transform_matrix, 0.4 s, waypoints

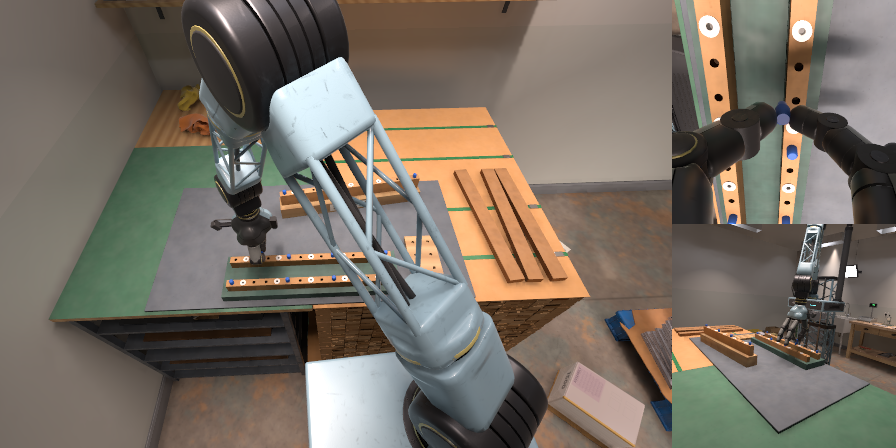R 547 356 130, 0 0 -100, 100 -7 0, 8, tips 0 -17 175, 30 95 176, 0 13 178, -30 98 176. Camera 14 196 939, 60 -7 -80, -11 -99 0
matrix: 0.068 0.998 -0.002 0.547 0.998 -0.068 -0.002 0.356 -0.002 -0.002 -1.000 0.130; gripper: 0.008; thumb: 0.000 -0.017 0.175; index: 0.030 0.095 0.176; middle: 0.000 0.013 0.178; ring: -0.030 0.098 0.176

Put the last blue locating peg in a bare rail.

matrix: 0.067 0.998 0.001 0.564 0.998 -0.067 0.004 0.436 0.004 0.001 -1.000 0.113; gripper: 0.000; thumb: 0.000 -0.011 0.173; index: 0.030 0.095 0.177; middle: 0.000 0.003 0.174; ring: -0.030 0.097 0.176
